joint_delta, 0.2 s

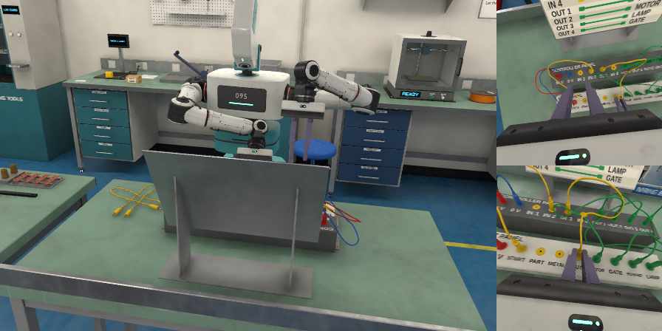R joints 89 -9 -104 104 -140 93 112, 443 124 79, 74 9 -67, 11 -99 -1, 12. L joints 106 53 -78 97 -90 102 48, 518 297 269, 29 2 -96, 9 -100 1, 30. Torso joints 360. Base. Camera 1675 448 725, -89 -24 -39, -27 96 3

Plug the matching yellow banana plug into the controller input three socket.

R494499493494496496501488 L500499500498500500499500 B500500500
